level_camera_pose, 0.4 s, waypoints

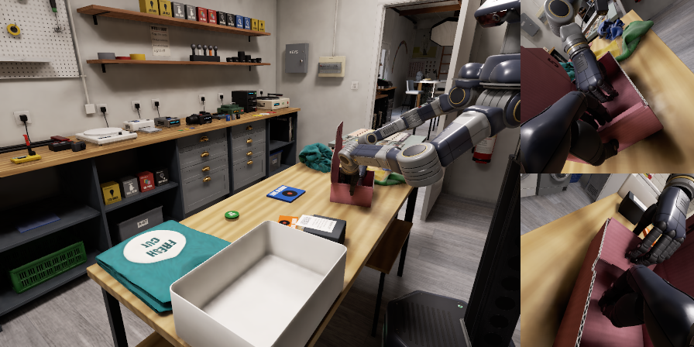R 444 519 1236, -1 100 0, -56 -1 -83, 0, tips 12 44 123, 20 49 124, 4 49 124, -12 51 121, -28 53 109. L 380 475 1130, 4 99 10, -34 11 -93, 30, tips 15 -26 123, 21 -70 125, 4 -73 124, -12 -72 122, -27 -74 109. Base. Camera 1336, 0 33 94, 100 1 0
R611630559499600500444499417000t500500500i500500500m500500500r500500500l500500500 L595619532504599510466511407030t500500500i500500500m500500500r500500500l500500500 B500500500

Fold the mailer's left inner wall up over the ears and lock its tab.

R611633560499600500444500417000t504515493i499491496m501496498 L594625531505599510466511407004t502481495i500510498m500506499r500505500l500505500
